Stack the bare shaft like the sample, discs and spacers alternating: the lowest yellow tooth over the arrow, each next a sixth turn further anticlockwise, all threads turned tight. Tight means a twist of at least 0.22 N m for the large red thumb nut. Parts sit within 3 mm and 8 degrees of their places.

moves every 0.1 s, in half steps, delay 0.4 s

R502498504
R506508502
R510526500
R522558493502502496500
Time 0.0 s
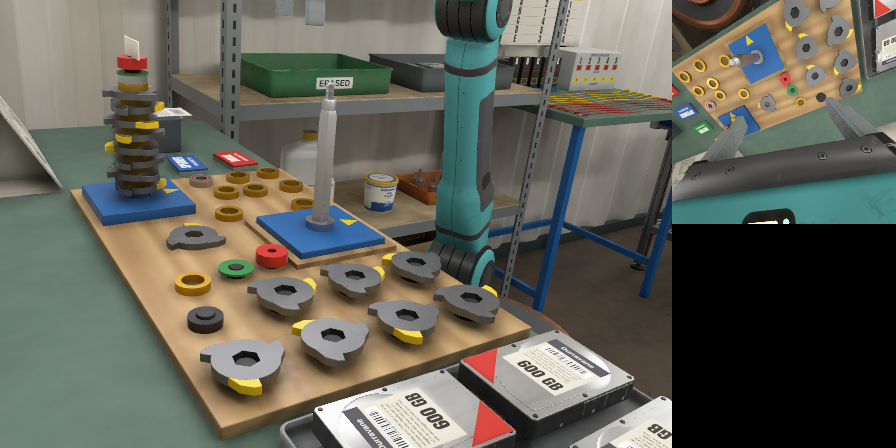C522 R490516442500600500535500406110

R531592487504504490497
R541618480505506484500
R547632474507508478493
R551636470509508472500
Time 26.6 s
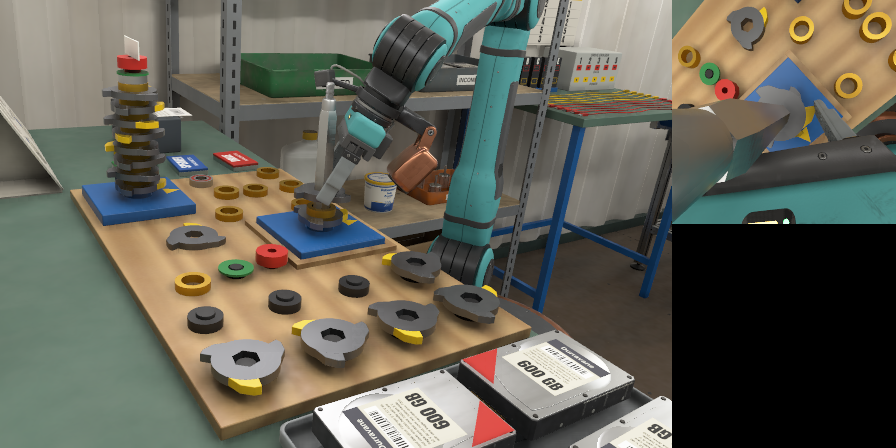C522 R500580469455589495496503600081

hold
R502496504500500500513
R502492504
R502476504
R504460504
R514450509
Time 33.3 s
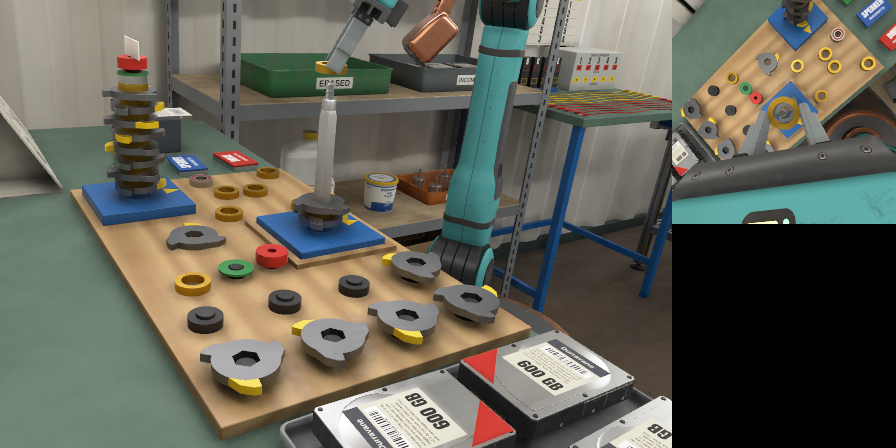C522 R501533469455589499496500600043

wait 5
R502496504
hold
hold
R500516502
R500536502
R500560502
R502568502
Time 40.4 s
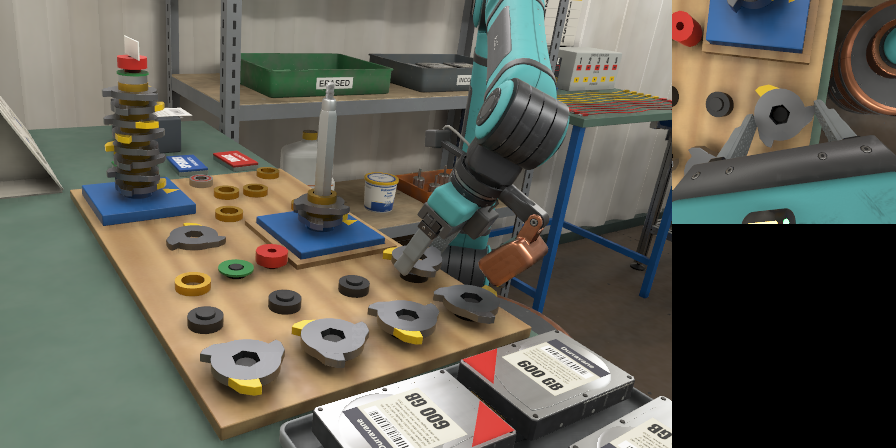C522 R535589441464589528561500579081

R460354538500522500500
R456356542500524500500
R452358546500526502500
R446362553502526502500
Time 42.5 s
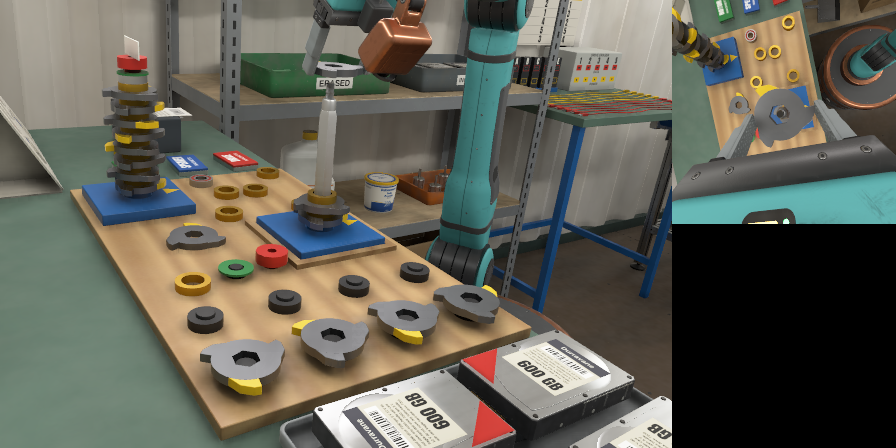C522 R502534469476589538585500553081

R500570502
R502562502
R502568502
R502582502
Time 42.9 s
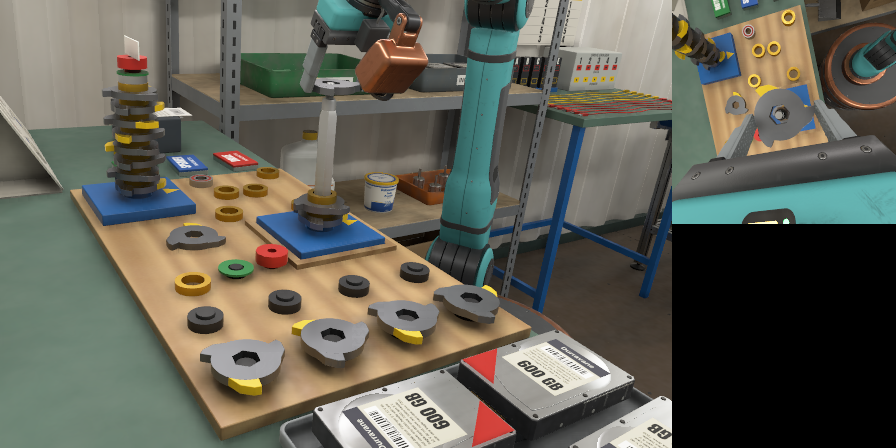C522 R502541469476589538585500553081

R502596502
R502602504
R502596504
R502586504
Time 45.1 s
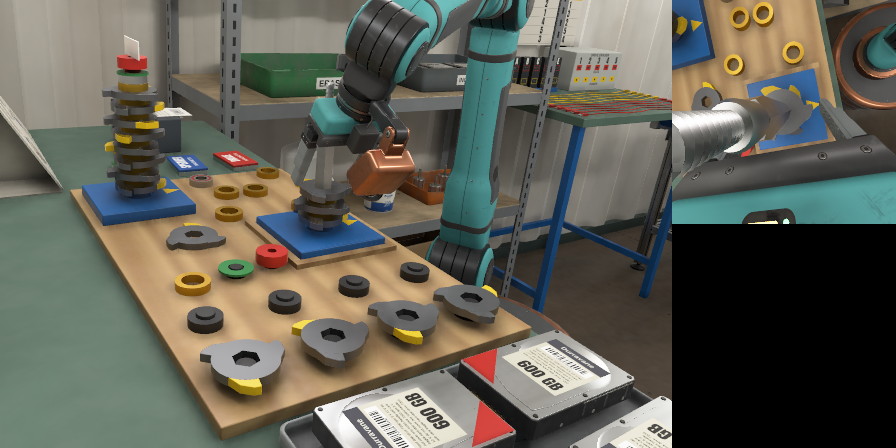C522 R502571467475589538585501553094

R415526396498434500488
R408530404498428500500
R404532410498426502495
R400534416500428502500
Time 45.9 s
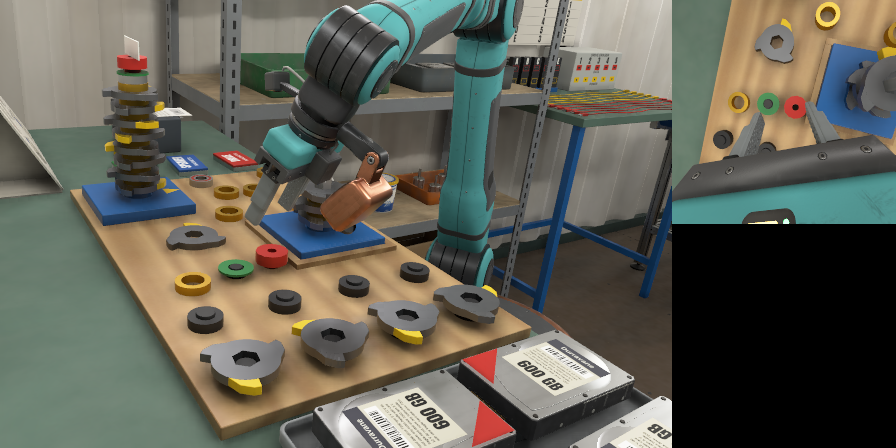C522 R482576435462590522548500588059

R473518487498488502500
R488510495
R496506498
hold
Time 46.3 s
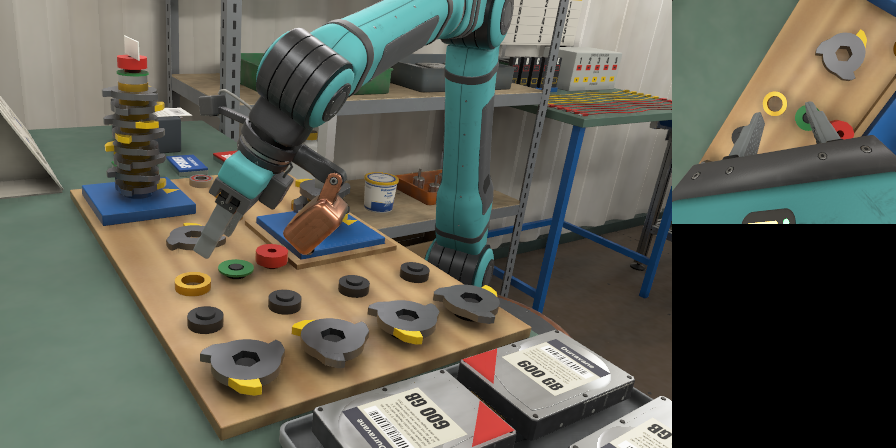C522 R467582423456590509519499598059

hold
hold
hold
R498512502
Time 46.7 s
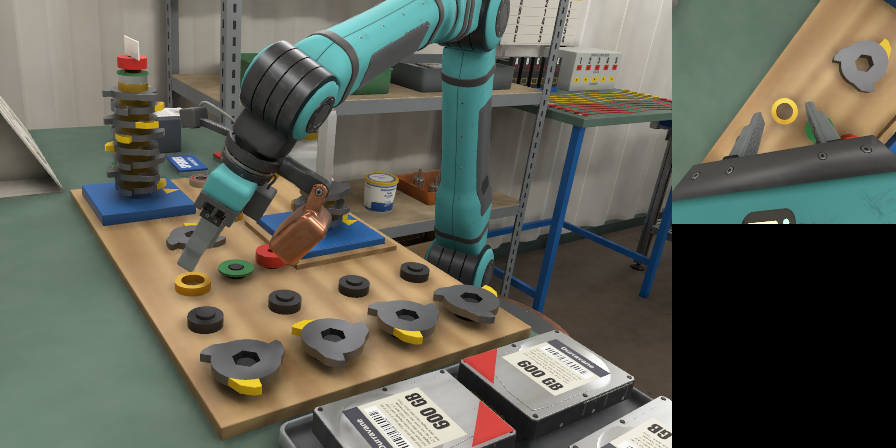C522 R463585421455589506514500599059

R498528500
R498542500
R500544500
R502534502
R502524504
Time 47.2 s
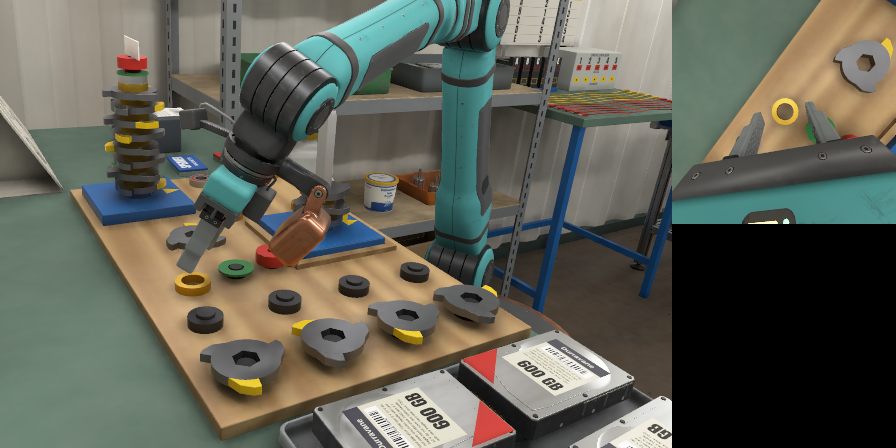C522 R463586421455589506514500599059

hold
R500504502500500500472
hold
hold
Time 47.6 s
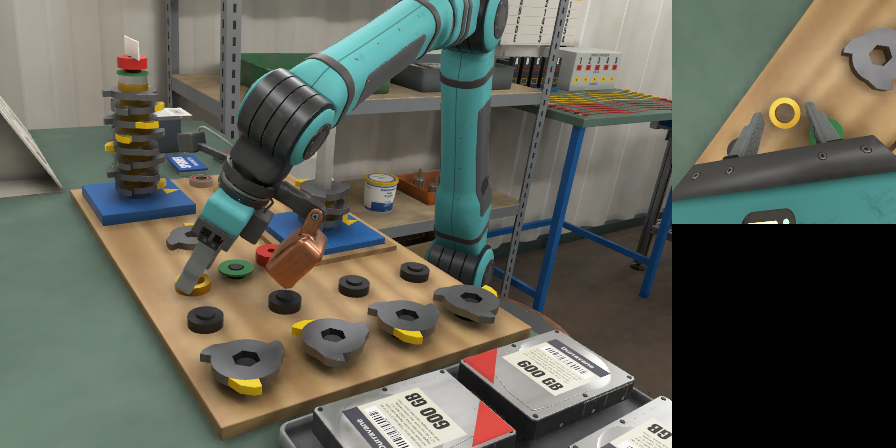C522 R463593421455589506514500599059

hold
R500494502
R500476502
R502450504
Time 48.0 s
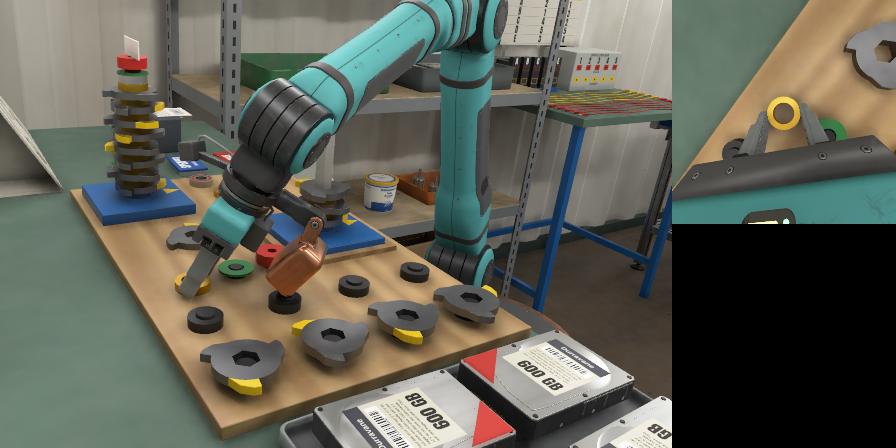C522 R463595421455589506514500599042

R513418513500504500500
R525394525500508500500
R540378544500520500500
R553370562500532500500
R564370575500544500500
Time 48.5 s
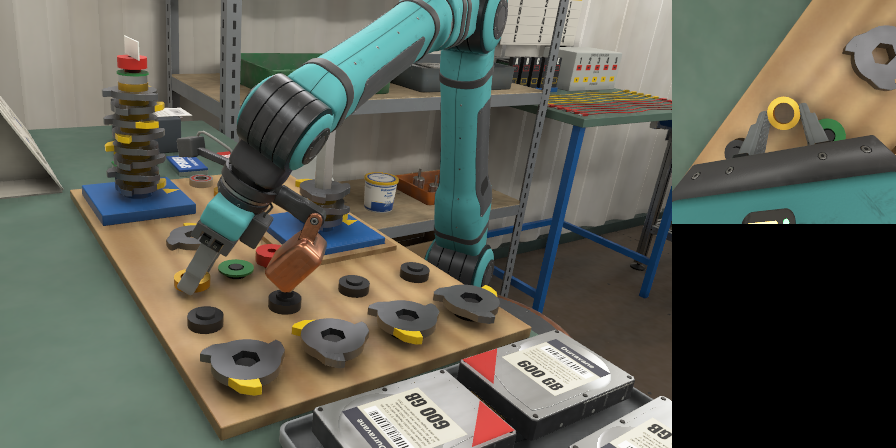C522 R463592421455589506514500599042

R568370583500552500500
R570374587500556500500
R570376589502560500500
R570380593502562500500
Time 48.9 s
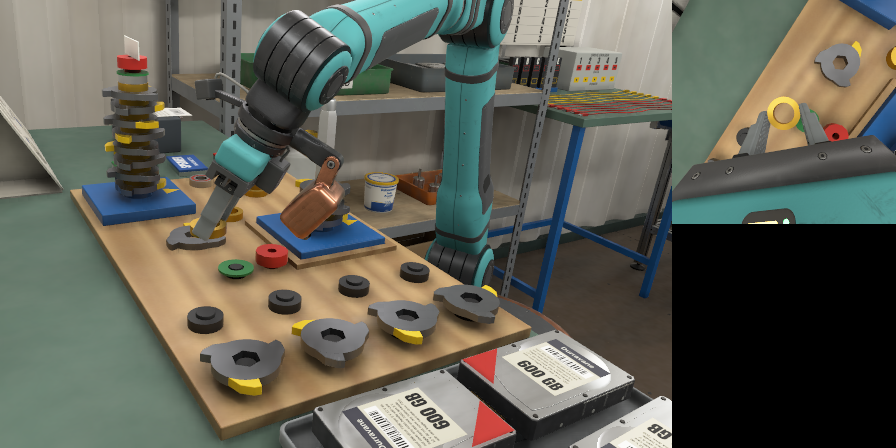C522 R468575426456589510522500597042

R572384595502562500500
R577392601502558500500
R581404606502552500500
R577432601502542500500
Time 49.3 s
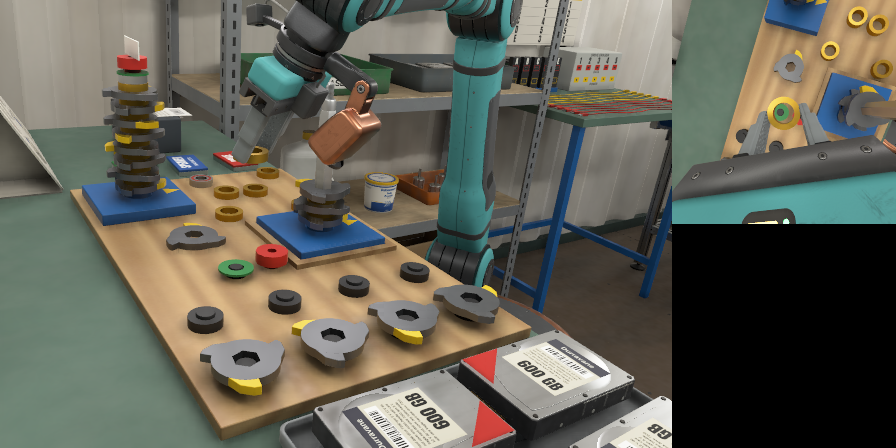C522 R479554439461589522550501587042

R566460589500532500500
R549486566500522500500
R532500543
R517502523
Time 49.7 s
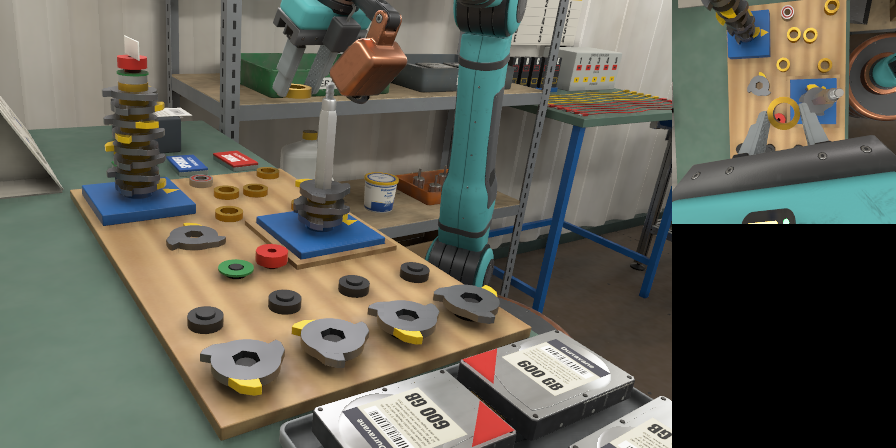C522 R491537455470589534575500566042

R509502512
R504500508500502500500
hold
hold
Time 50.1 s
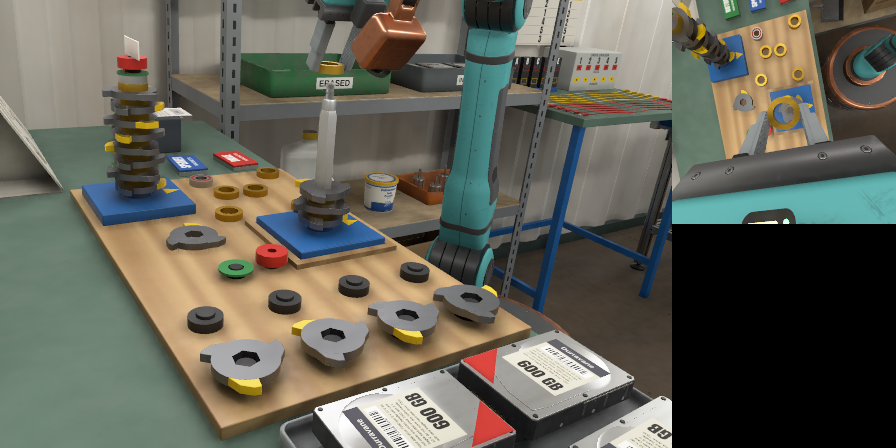C522 R500532467475589538584500554042

hold
R500516502
R500538502
R500562502
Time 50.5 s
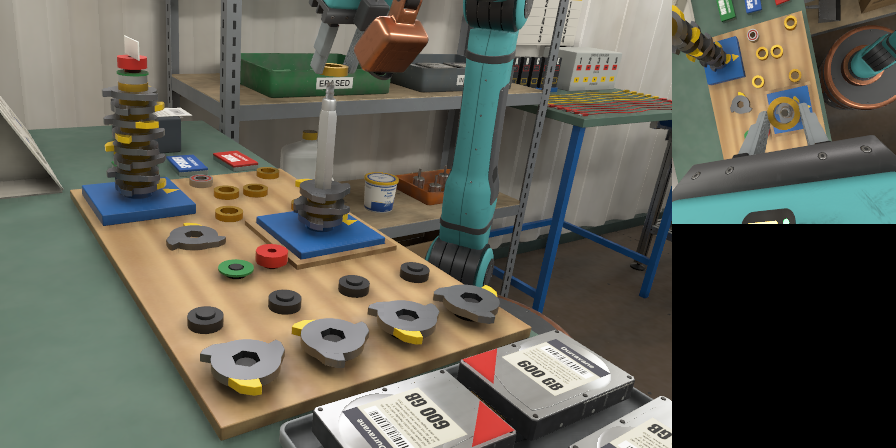C522 R501533468476589538585500553042

R502572502
R502568502
R502560502
R502566502
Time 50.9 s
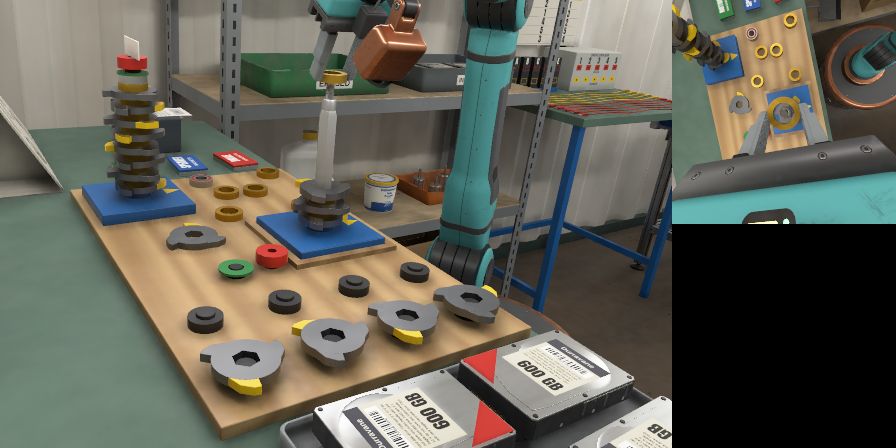C522 R501537468476589538585500553042

R502578502
R502592504
R502598504
R502592504
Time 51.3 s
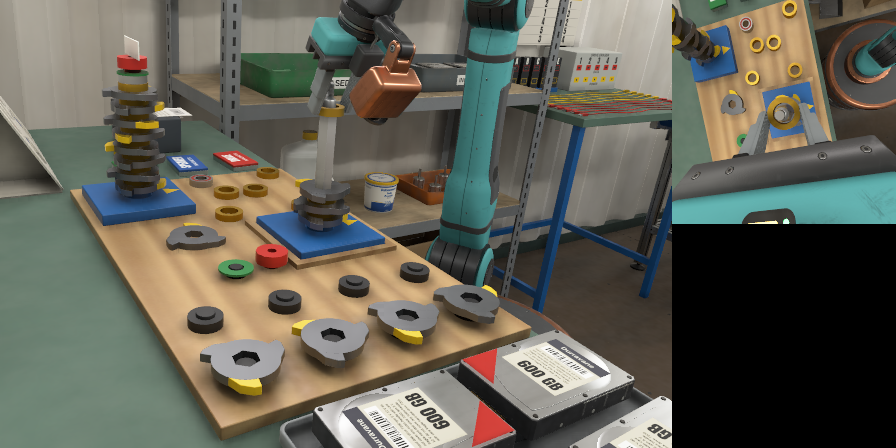C522 R501548468476589538585500553042

R502580504
R502560504
R502540504
R502520504
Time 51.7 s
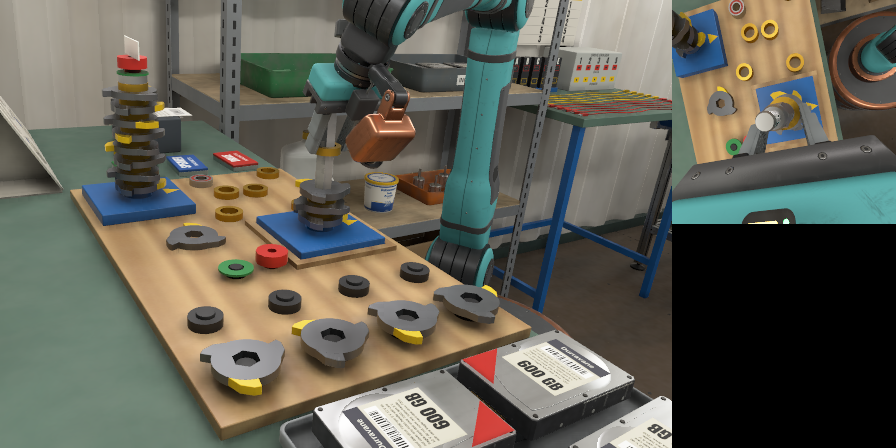C522 R501563468476589538585500553042

hold
hold
hold
R502496504500500500516
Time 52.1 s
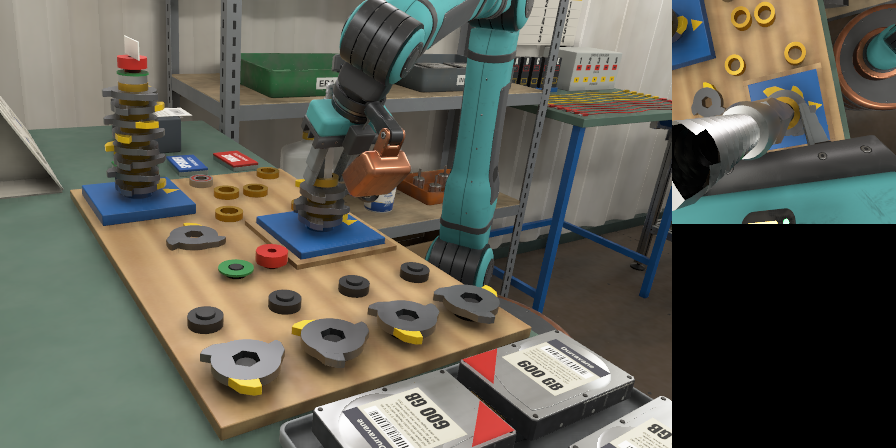C522 R501573468476589538585500553042

R502492504
R500476502
R502460500500502500500
R508452490500508500500
R517458475500516500500
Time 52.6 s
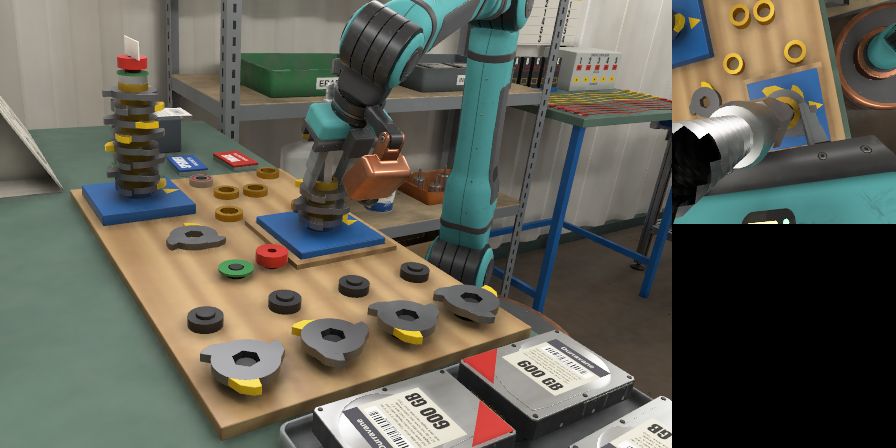C522 R501574468476589538585500553046

R529470443500536500500
R540488414500558500503
R545508394500580500500
R545526388502596498512
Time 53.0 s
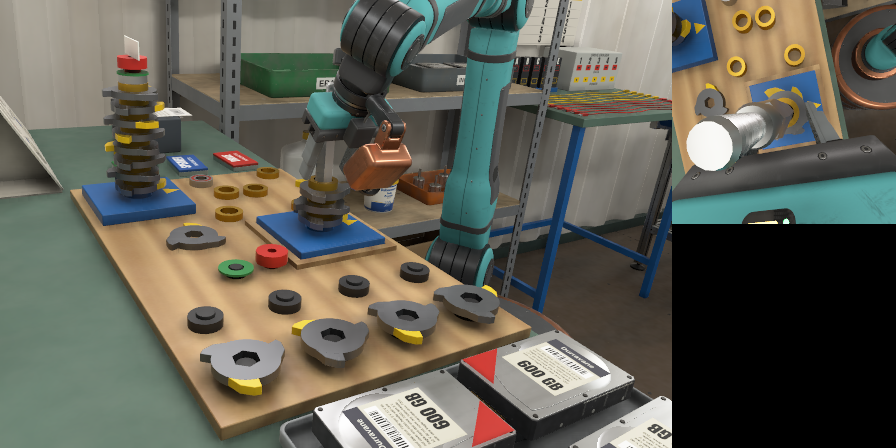C522 R501569467476589538585500553058

R541538390500604498500
R539544394500610498509
R539546396500612500500
R541544398500612500510
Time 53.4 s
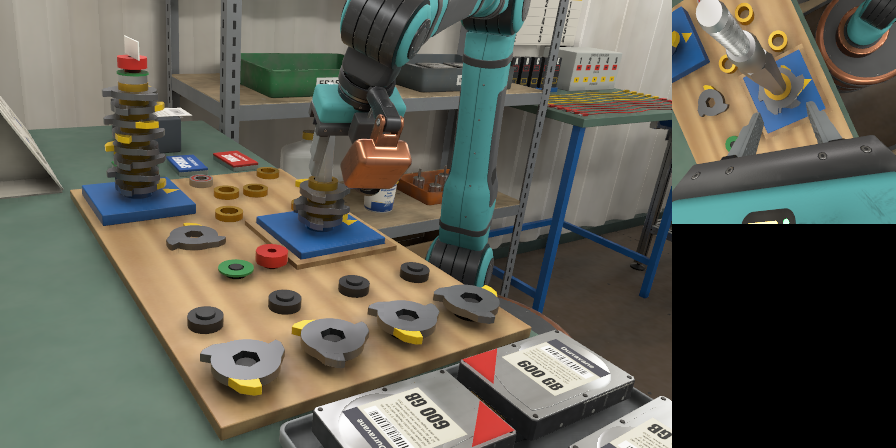C522 R506567455487589543596501528061

R543540394500612500500
R547536392500610498504
R551530390500606498500
R555528389498598498500
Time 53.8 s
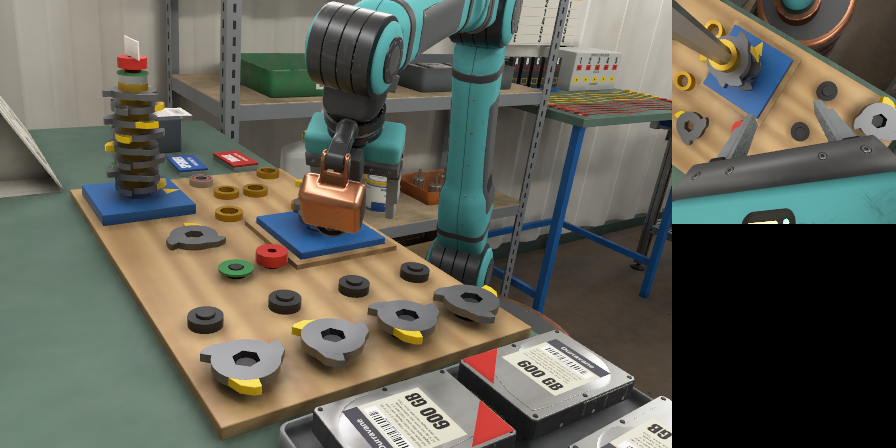C522 R513574437514589543595500469080

R552522404498578500500
R542518422498558500500
R530514449498538500500
R519510469498522498500
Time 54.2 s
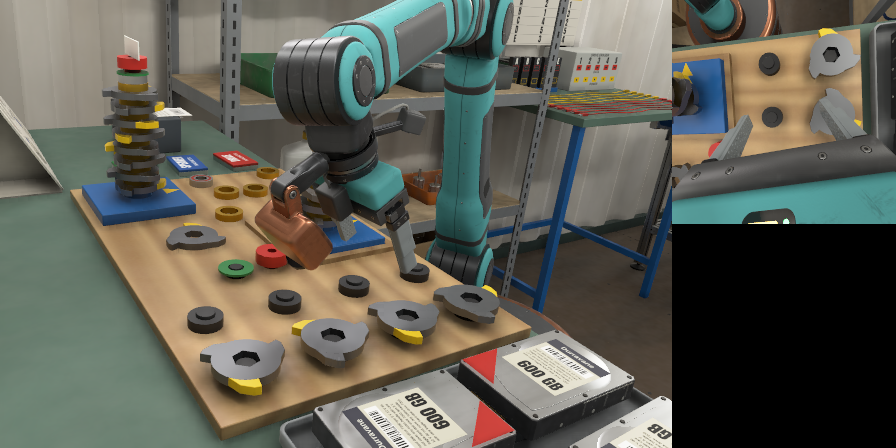C522 R520580420536589528560501420094

R511506485498512498500
R506504494
hold
hold
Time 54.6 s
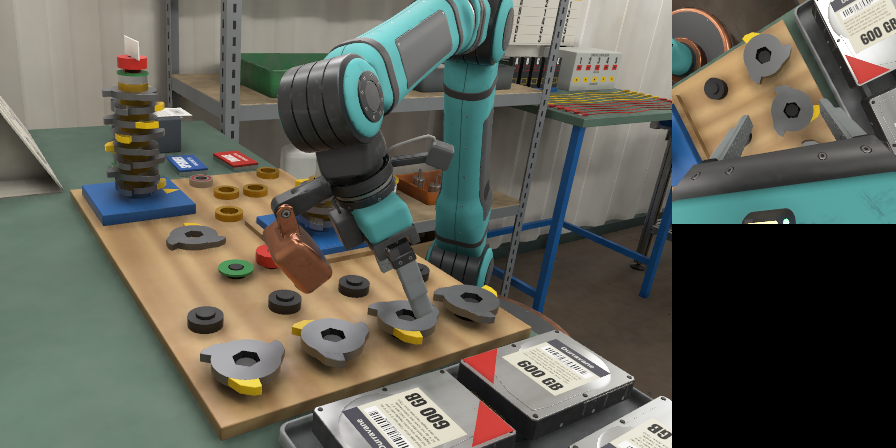C522 R527584405543589513526501404094

hold
hold
R500510500
R500522498
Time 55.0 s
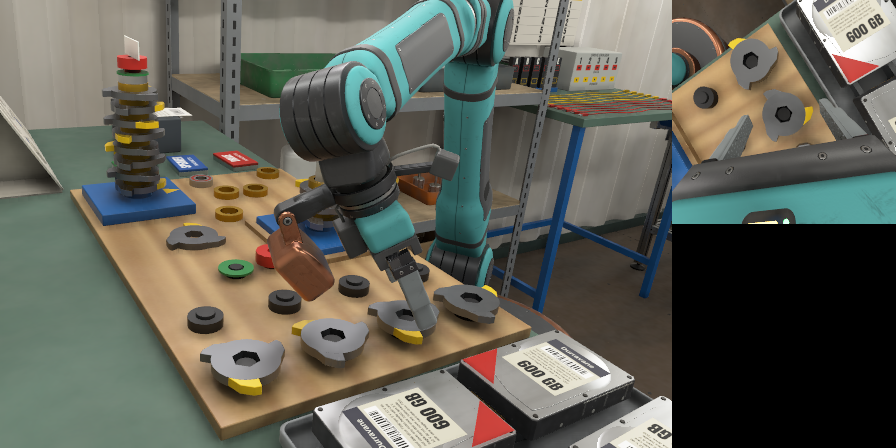C522 R528585403545589510521500402094

R500532498
R500532500
R500524502
R500516502
hold
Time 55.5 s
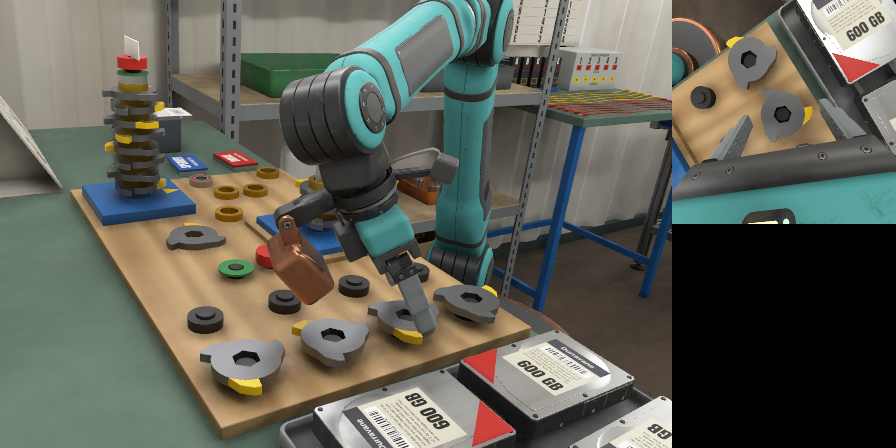C522 R528587403545589510521500402094

R502502504500500502472
hold
hold
hold
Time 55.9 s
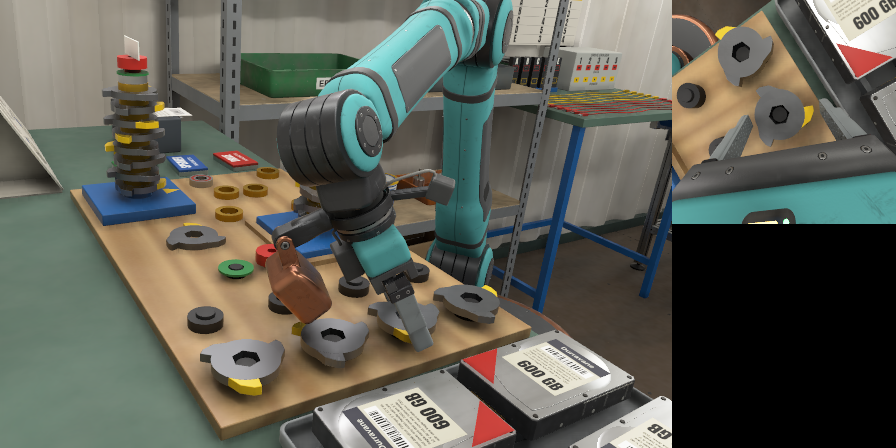C522 R528592402545589510521500402094

R500498502
hold
R500494502
R500476502
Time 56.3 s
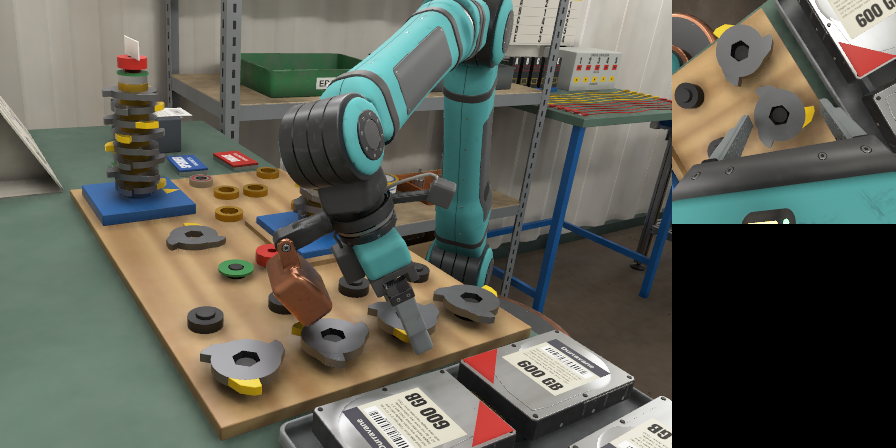C522 R528593403544589510521500402094

R500450502498502500500
R500414510498506500500
R497384520500514500500
R486368539500526500500
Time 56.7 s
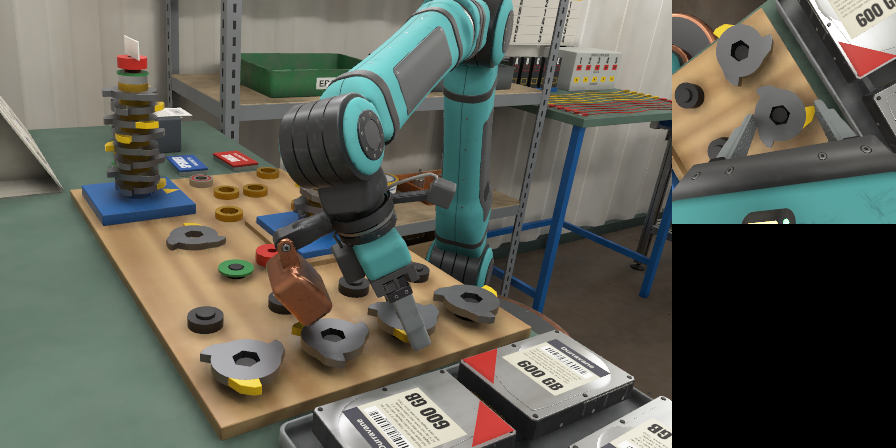C522 R528593403544589510521501402081

R475362557500542500500
R461366576500554500500
R454374590500564500500
R448384598500570500500
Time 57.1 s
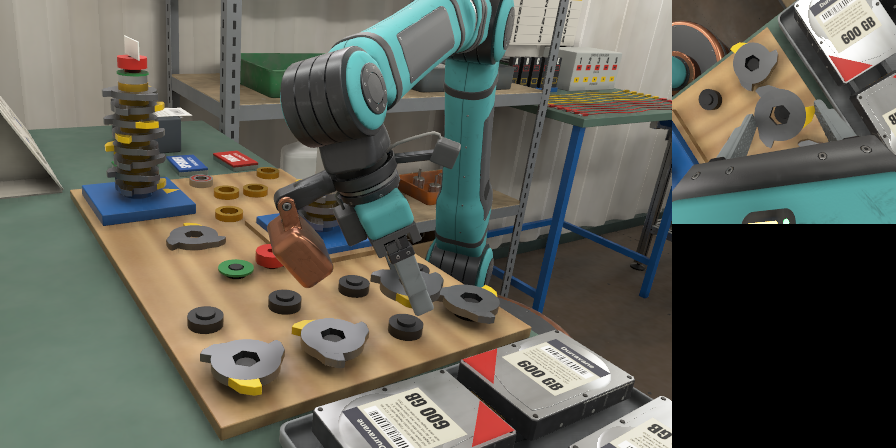C522 R527580404544589508517500401081

R447392603500574500500
R447398609500574500500
R447406613500574500500
R447412621500572500500
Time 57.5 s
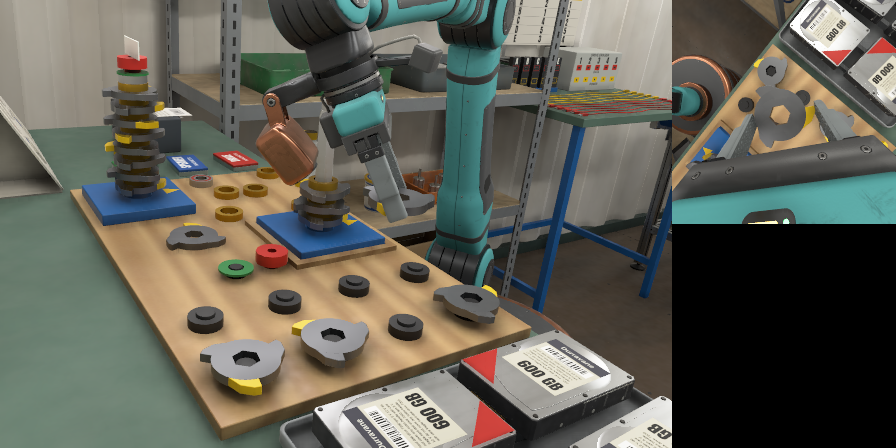C522 R521559416544589494486500401081

R448418627500570500500
R448428635500564500500
R450442638500558500500
R458468626500542500500
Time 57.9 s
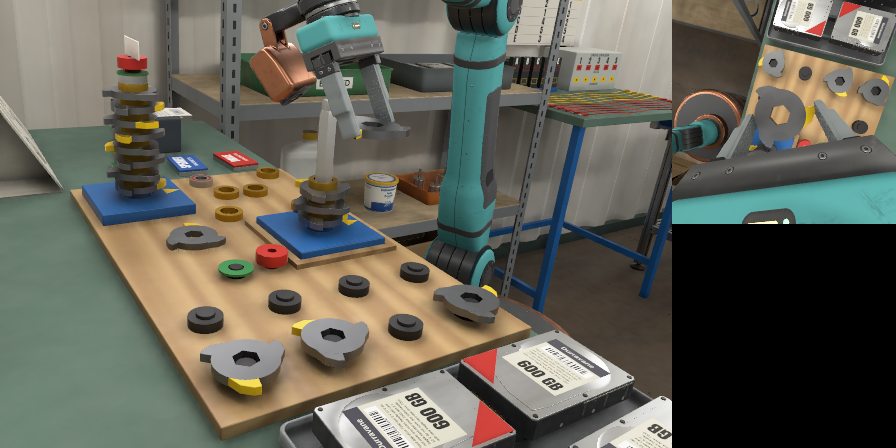C522 R512543433538589476447500415081

R465490608500526500500
R475506575
R484512547
R493508524
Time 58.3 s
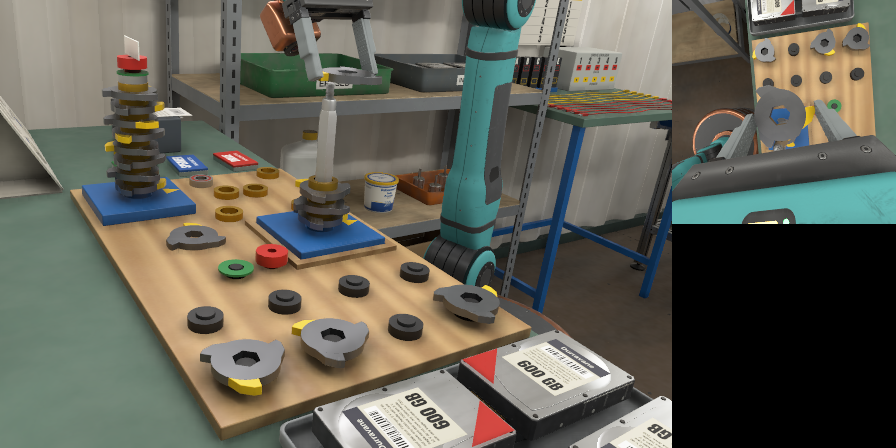C522 R504532454528589464420500440081

R499504512
R500500506500500500500
hold
hold
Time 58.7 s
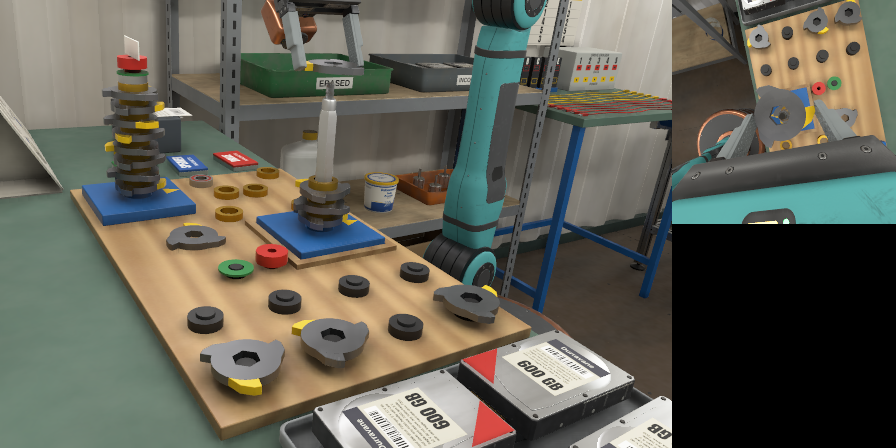C522 R500533466525589462416500446081

hold
R502516502
R502536500500502500500
R502560500
R500570502
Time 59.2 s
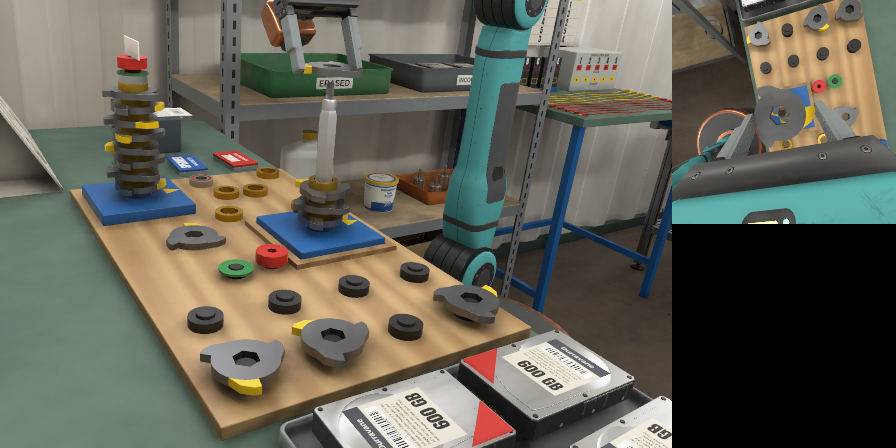C522 R500534467525589462416500446081

R500566502
R502556504
R502558504
R502566504
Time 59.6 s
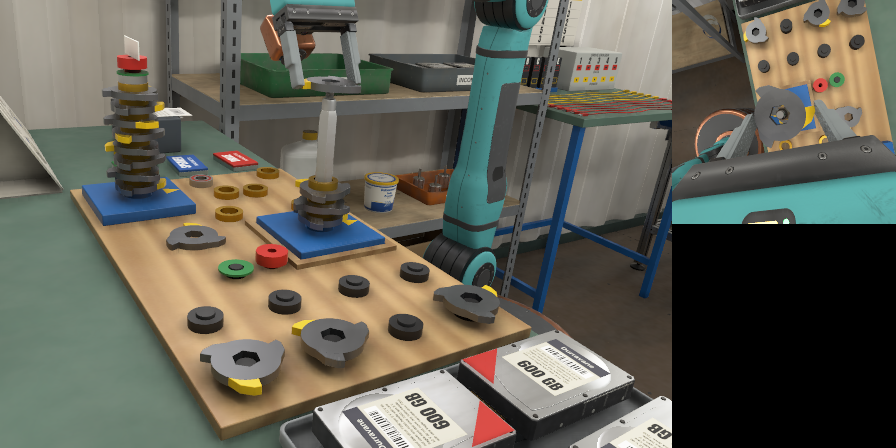C522 R500540467524589462415501447081

R502582502
R502590502
R502586504
R500574504
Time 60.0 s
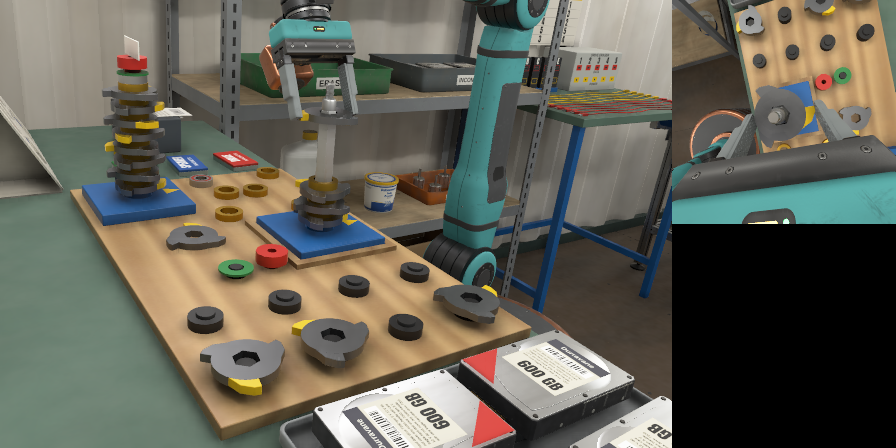C522 R500551467524589462415500447081

R500552504
R502534502
hold
R502504502
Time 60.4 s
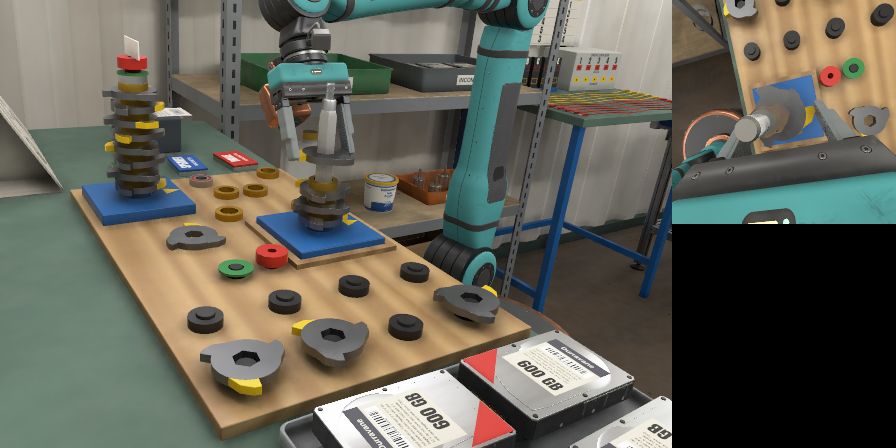C522 R500566467524589462415500447081

hold
hold
R500496502500500500513
R500492502
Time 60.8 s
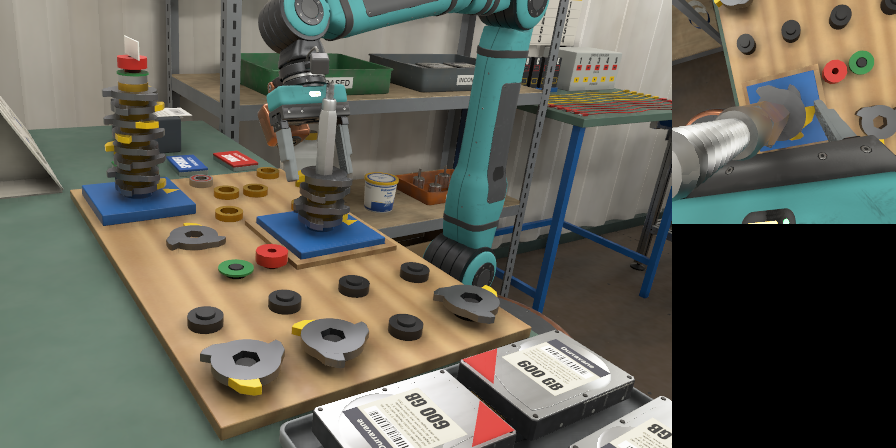C522 R500572467524589462415500447081

R500476502
R500462504
R493460518
R482468537
R461482570
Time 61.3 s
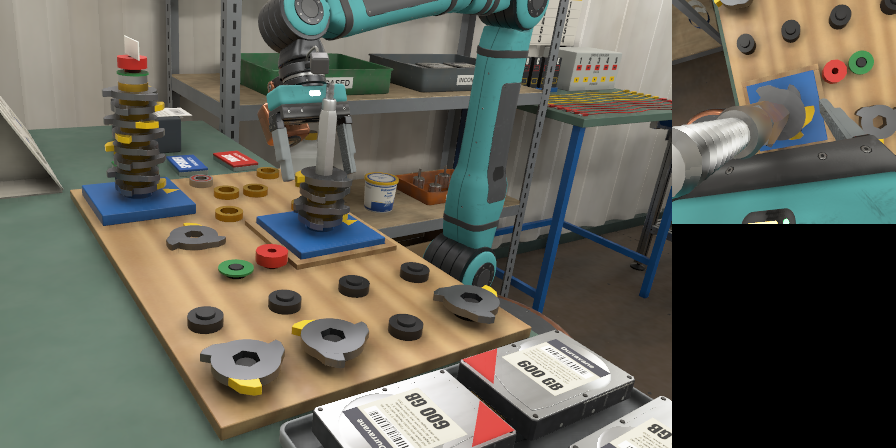C522 R500572467524589462415500447094

R445494601500500500495
R436510625
R436524639500500500488
R443542645
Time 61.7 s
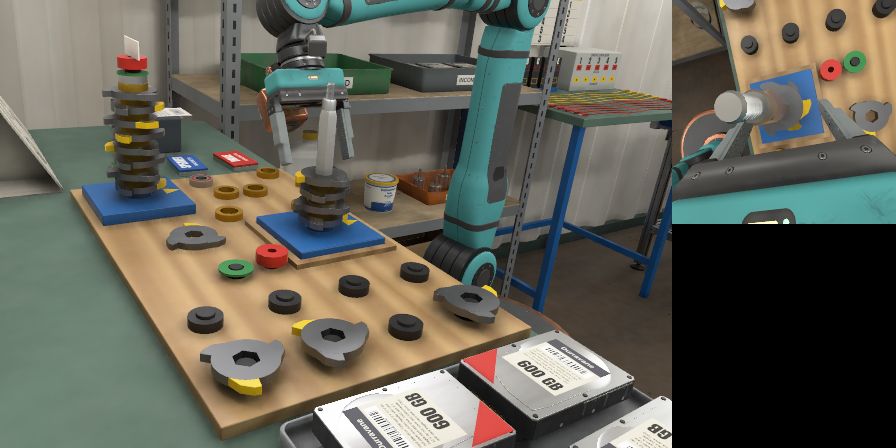C522 R498566470524589462415500447094

R451554646500498502488
R461560648
R467562650502500502493
R467556650
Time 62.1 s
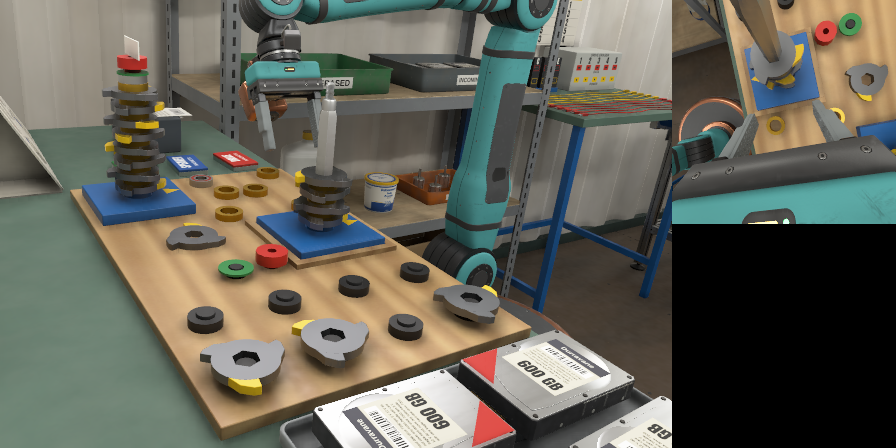C522 R488568489524589461415500447077

R465548648502500500500
R466538632
R471528607
R479520575
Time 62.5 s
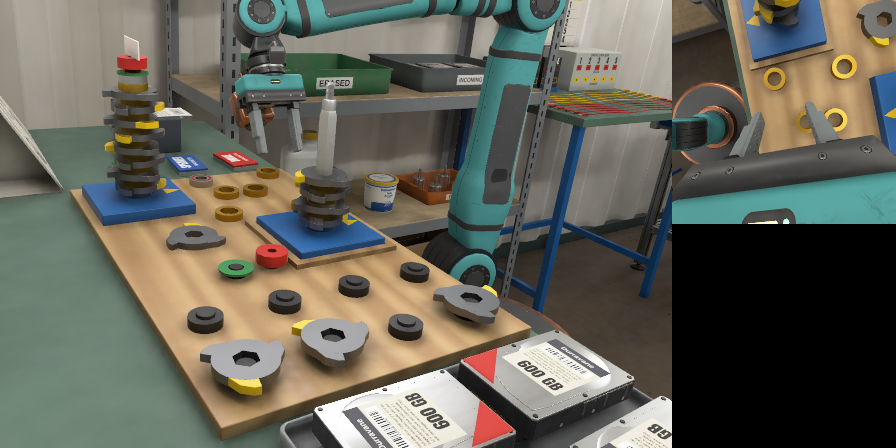C522 R481578513524589461415499447058

R488512547
R493508524
R499504512
hold
